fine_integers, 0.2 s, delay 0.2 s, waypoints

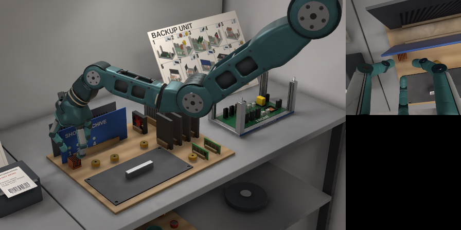R 675 44 79, 8 -4 -100, -93 -36 -6, 46, tips 0 -31 152, 27 16 153, -27 16 152. Base. Camera -21 1080 816, 32 -83 -46, -93 -36 -1
67545,4435,7932,-25838,17685,-1362,4631,0,-3150,15204,2720,1571,15259,-2723,1572,15206,0,0,0

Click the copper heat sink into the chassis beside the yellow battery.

67555,4452,7900,-25860,17688,-1320,4638,0,-3198,15203,2670,1553,15204,-2737,1586,15196,27,0,0
